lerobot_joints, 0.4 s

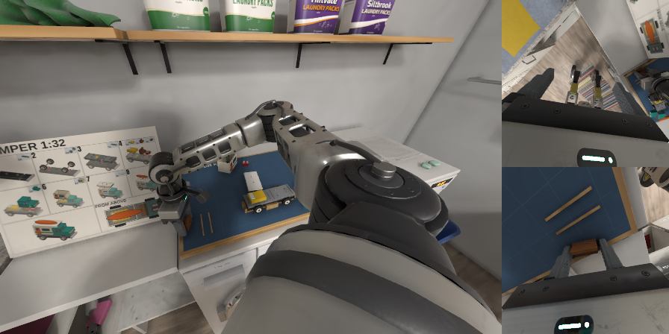R joints 86 53 -103 107 -97 75 21, 420 -233 32, 0 0 -100, -56 83 0, 51. L joints 133 21 -113 79 -51 94 -129, 457 102 344, 0 0 -100, 0 -100 0, 110. Torso joints 430. Base. Head -58 36. Camera 86 -74 469, 43 -69 -59, -85 -53 0
{"right_j1.pos": 86.4, "right_j2.pos": 53.0, "right_j3.pos": -103.4, "right_j4.pos": 106.7, "right_j5.pos": -96.9, "right_j6.pos": 75.2, "right_j7.pos": 20.9, "right_grip.pos": 46, "left_j1.pos": 132.8, "left_j2.pos": 21.4, "left_j3.pos": -112.8, "left_j4.pos": 78.9, "left_j5.pos": -50.7, "left_j6.pos": 93.8, "left_j7.pos": -129.2, "left_grip.pos": 100, "t1.pos": 430.4, "forward.pos": 0.0, "left.pos": 0.0, "turn_left.pos": 0.0, "pan.pos": -58.0, "tilt.pos": 35.9}

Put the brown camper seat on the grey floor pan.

{"right_j1.pos": 87.1, "right_j2.pos": 55.6, "right_j3.pos": -102.8, "right_j4.pos": 108.9, "right_j5.pos": -96.7, "right_j6.pos": 76.2, "right_j7.pos": 26.3, "right_grip.pos": 33, "left_j1.pos": 132.9, "left_j2.pos": 21.4, "left_j3.pos": -112.8, "left_j4.pos": 79.0, "left_j5.pos": -50.7, "left_j6.pos": 93.8, "left_j7.pos": -129.1, "left_grip.pos": 100, "t1.pos": 430.4, "forward.pos": 0.0, "left.pos": 0.0, "turn_left.pos": 0.0, "pan.pos": -58.0, "tilt.pos": 36.0}
